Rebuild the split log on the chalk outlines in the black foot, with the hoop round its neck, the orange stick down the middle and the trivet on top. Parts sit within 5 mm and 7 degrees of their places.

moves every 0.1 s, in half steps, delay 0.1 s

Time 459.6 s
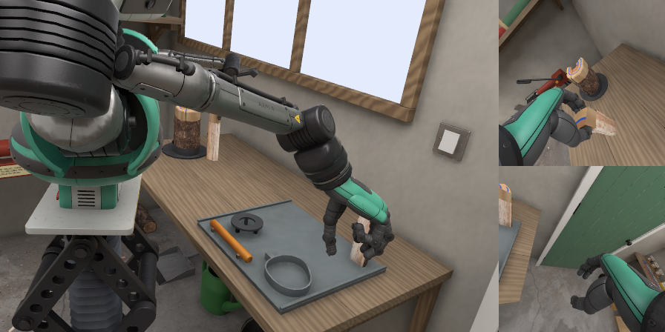C522 R549588394500600500599500510042t515518625i524575626m507575625r490540566l479539560e463513337 L475600612500600501556501417028t515476624i524433625m506433625r490457556l478459551e404548578

B484541538
B482543541
B481543542
B482543542
B484541540
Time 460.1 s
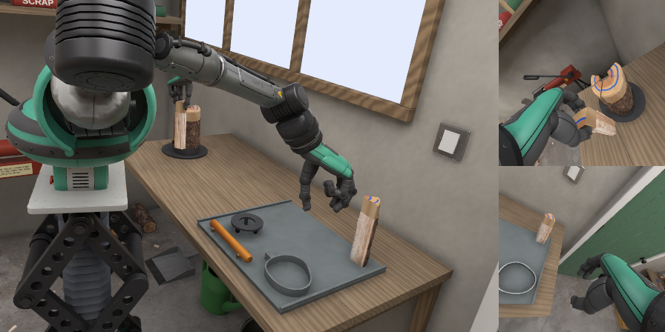C522 R542587431500600499597500524042t515518625i524575626m507575625r490540566l479539560e466513361 L438600636500600500568500426028t515476624i524433625m506433625r490457556l478459551e373548592

B485537536
B487531531
B490525524
B493518517
B496510509
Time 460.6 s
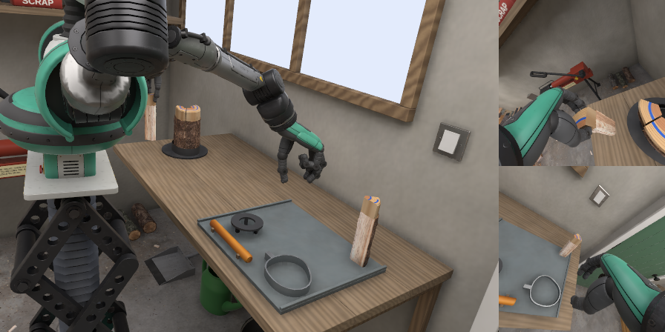C522 R534587455501600499594500534042t515518625i524575626m507575625r490540566l479539560e466513379 L410601649500600500575500433028t515476624i524433625m506433625r490457556l478459551e350548598

hold
hold
hold
hold
hold
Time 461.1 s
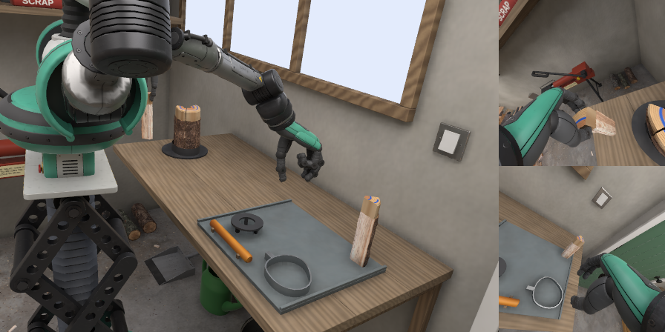C522 R534588456500600500594500534042t515518625i524575626m507575625r490540566l479539560e466513379 L409600649500600500575500434028t515476624i524433625m506433625r490457556l478459551e349548599

L496500505
L504498515
L512498531
L522498558
L528500583
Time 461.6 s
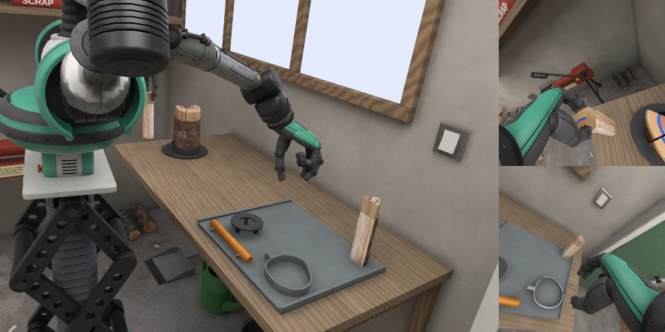C522 R534587456501600500594500534042t515518625i524575626m507575625r490540566l479539560e465513379 L411600656500600500575500434028t515476624i524433625m506433625r490457556l478459551e353548601

L534500599500500500500
L537500602
L544500592
L551498575
L549496551
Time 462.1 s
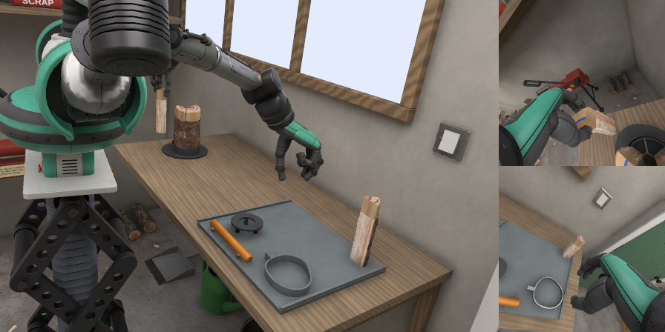C522 R534587456501600499594500534042t515518625i524575626m507575625r490540566l479539560e465513379 L421601679500600499575499434028t515476624i524433625m506433625r490457556l478459551e374549607

L540496530
L523498512
L508498503
hold
hold
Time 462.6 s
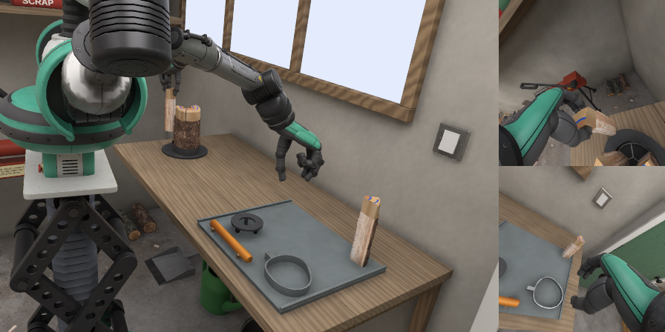C522 R534587456501600499594500534042t515518625i524575626m507575625r490540566l479539560e465513379 L427601683500600500575500434028t515476624i524433625m506433625r490457556l478459551e382549608

hold
hold
hold
L501498498
hold
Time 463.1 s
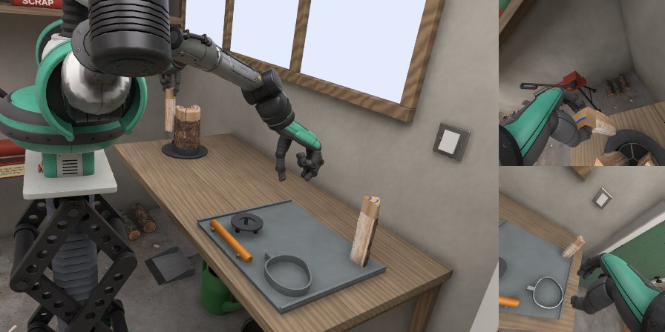C522 R534587456501600499594500534042t515518625i524575626m507575625r490540566l479539560e465513379 L427601683500600500575500434028t515476624i524433625m506433625r490457556l478459551e381549608

L501498498
hold
hold
L509500494
L518504486499500502500
L531508478
